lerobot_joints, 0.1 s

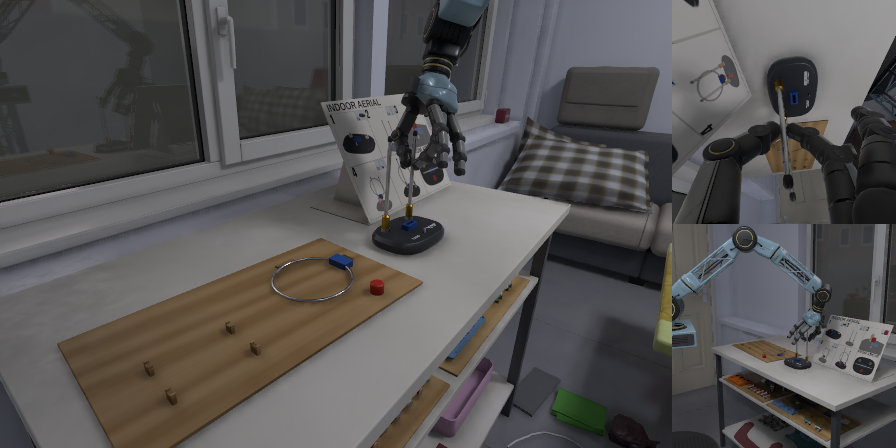R joints 14 46 -4 84 23 68 144, 758 -125 162, -14 38 -92, -99 -12 10, 5, tips 0 -17 175, 30 96 176, 0 12 178, -30 95 176. Torso joints 473. Camera 152 457 352, 78 -50 -38, -54 -84 0
{"j1.pos": 14.5, "j2.pos": 45.6, "j3.pos": -4.4, "j4.pos": 83.6, "j5.pos": 23.3, "j6.pos": 68.1, "j7.pos": 144.3, "grip.pos": 4, "thumb_x.pos": 0.0, "thumb_y.pos": -16.6, "thumb_z.pos": 175.3, "index_x.pos": 30.3, "index_y.pos": 96.0, "index_z.pos": 175.7, "middle_x.pos": 0.0, "middle_y.pos": 12.1, "middle_z.pos": 177.8, "ring_x.pos": -30.3, "ring_y.pos": 95.0, "ring_z.pos": 176.3, "t1.pos": 473.5}

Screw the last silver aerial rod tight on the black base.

{"j1.pos": 19.1, "j2.pos": 52.1, "j3.pos": -1.1, "j4.pos": 77.9, "j5.pos": 26.8, "j6.pos": 75.6, "j7.pos": 138.3, "grip.pos": 10, "thumb_x.pos": 0.0, "thumb_y.pos": -22.6, "thumb_z.pos": 175.3, "index_x.pos": 30.3, "index_y.pos": 101.0, "index_z.pos": 172.7, "middle_x.pos": 0.0, "middle_y.pos": 19.1, "middle_z.pos": 177.8, "ring_x.pos": -30.3, "ring_y.pos": 100.0, "ring_z.pos": 173.3, "t1.pos": 472.7}
